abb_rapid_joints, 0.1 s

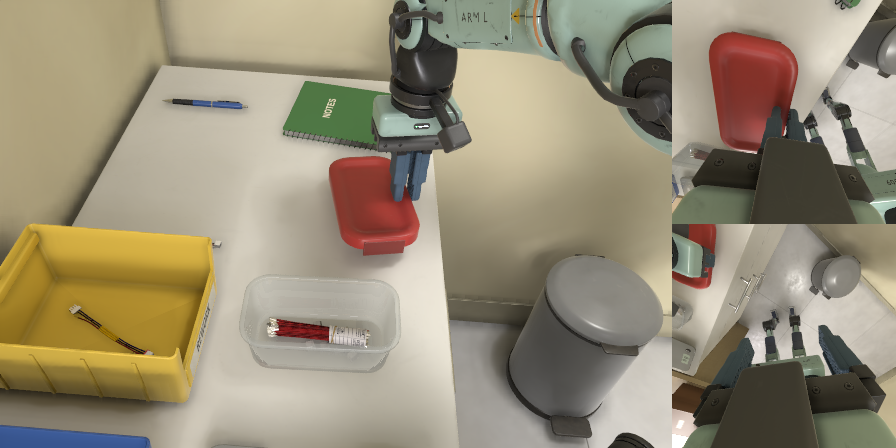R joints -44 16 -16 87 -18 81 31, 341 -61 258, 0 0 -100, 0 -100 0, 94. L joints -18 47 -8 65 -18 68 -15, 481 100 55, -5 3 -100, -55 -83 0, 11. Torso joints 284. Camera 144 543 532, 51 -49 -71, -66 -75 4
T_ROB_R: MoveAbsJ [-44.2,15.8,-15.8,86.6,-17.5,80.9,30.6], vmax, fine, tool0;
T_ROB_R: g_MoveTo 94.0;
T_ROB_L: MoveAbsJ [-17.8,46.9,-8.0,65.2,-18.1,68.2,-15.4], vmax, fine, tool0;
T_ROB_L: g_MoveTo 11.2;
Set_torso [283.6];

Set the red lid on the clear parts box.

T_ROB_R: MoveAbsJ [-44.2,15.7,-15.8,86.7,-17.5,80.9,30.6], vmax, fine, tool0;
T_ROB_L: MoveAbsJ [-19.7,45.2,-10.3,64.2,-15.8,70.6,-4.8], vmax, fine, tool0;
T_ROB_L: g_MoveTo 7.4;
